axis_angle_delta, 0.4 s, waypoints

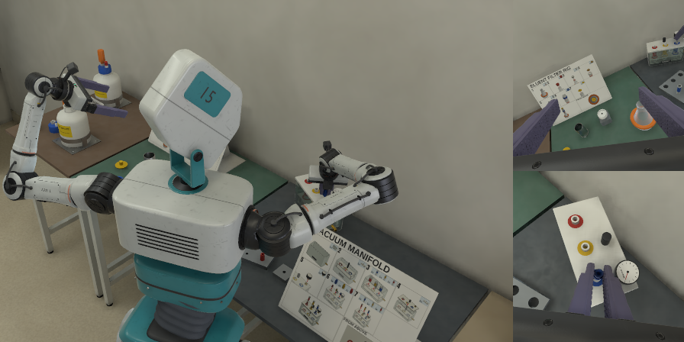R 615 -263 172, 50 11 -86, 22 -98 0, 14. L 411 414 506, 74 -43 -51, -59 -78 -20, 128. Base. Camera -985 -523 1416, 77 25 -59, 32 -95 2

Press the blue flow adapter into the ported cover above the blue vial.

right position: 0.0 0.0 -0.3; rotation: -0.72 -0.67 -0.18 0.2; gripper: 0.0
left position: 0.0 0.0 0.0
base: 0.0 0.0 0.0
